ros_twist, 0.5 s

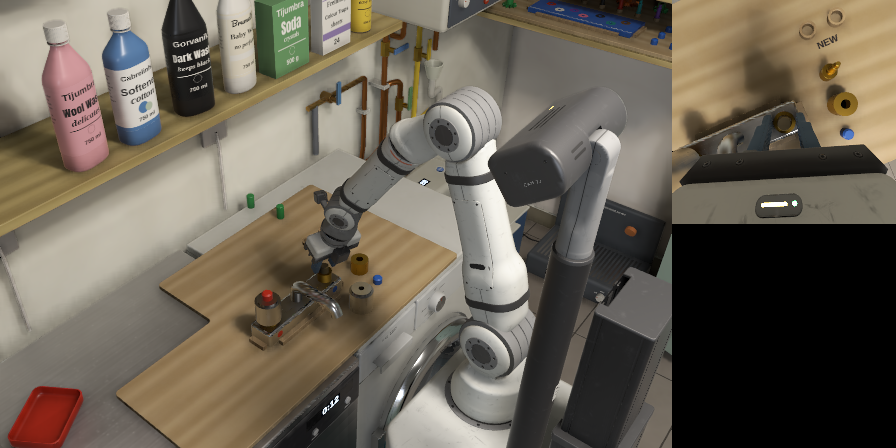R 512 -43 93, 36 -12 -92, -31 -95 0, 34. Base. Camera -306 886 1147, 51 -61 -61, -77 -64 0

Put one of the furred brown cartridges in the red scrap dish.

twist: {linear: {x: 0.000, y: 0.000, z: 0.001}, angular: {x: 0.00, y: 0.00, z: 0.00}}
gripper: {position: 0.000}
cmd_vel: {linear: {x: 0.000, y: 0.000}, angular: {z: 0.000}}
